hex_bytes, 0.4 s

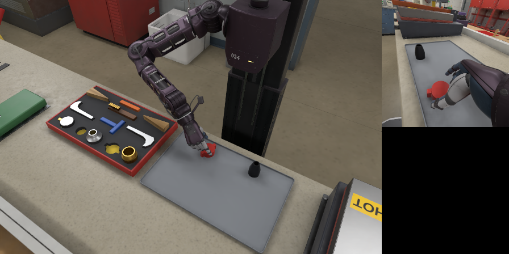R 60 799 660, 52 85 8, 14 0 -99, 47, tips 13 -1 105, 13 80 105, 6 37 62, -9 34 55, -18 33 50. Base. Camera 849, 0 73 69, 100 0 0

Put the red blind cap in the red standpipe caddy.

7D180886A8048097FC7E680083C7FE7FF7C1800800800800800800800800800800800800800
